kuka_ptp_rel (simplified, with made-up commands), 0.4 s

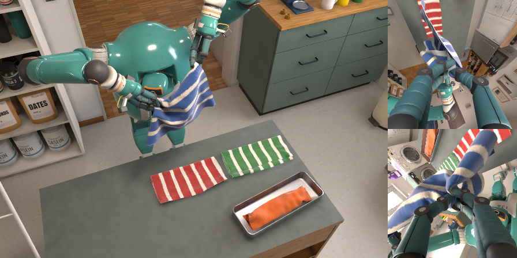R joints 120 73 -79 94 -38 71 -7, 437 -87 1274, 6 66 -75, -54 -61 -58, 0, tips 0 -6 146, 12 6 148, -12 6 147. L joints 147 63 -91 80 -48 80 48, 440 67 1409, 38 -43 -82, 90 -1 43, 0, tips 0 2 145, 12 -2 147, -12 -6 147. Torso joints 485. Base. Camera 1264 -240 2101, -62 22 -76, 34 94 -1

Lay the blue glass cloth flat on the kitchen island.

R: PTP_REL {A1 0.07, A2 0.11, A3 0.09, A4 -0.08, A5 0.07, A6 0.23, A7 0.00}
R: GRIP(19.6)
R: SET_thumb({thumb_x 0.0, thumb_y -47.2, thumb_z 17.0})
R: SET_index({index_x 0.0, index_y 40.2, index_z 11.6})
R: SET_middle({middle_x 0.0, middle_y 38.3, middle_z 11.2})
